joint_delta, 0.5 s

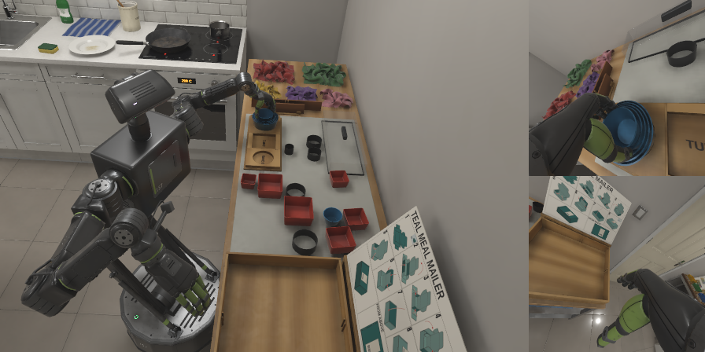R joints 92 72 -48 107 -98 101 -150, 433 -372 309, 0 0 -100, 100 0 0, 96, tips 15 -12 123, 21 106 124, 4 106 125, -13 107 122, -28 104 102. L joints 124 137 -95 112 54 -83 30, 152 677 93, 2 0 -100, -48 -88 -1, 77, tips 15 -4 124, 21 -95 126, 4 -95 125, -12 -90 121, -28 -91 108. Torso joints 411. Base. Camera 770 -729 1140, -28 67 -69, 90 43 5

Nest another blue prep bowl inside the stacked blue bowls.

L500503495500497506501486t500499500i500500500m500500500l500499500 B500500500
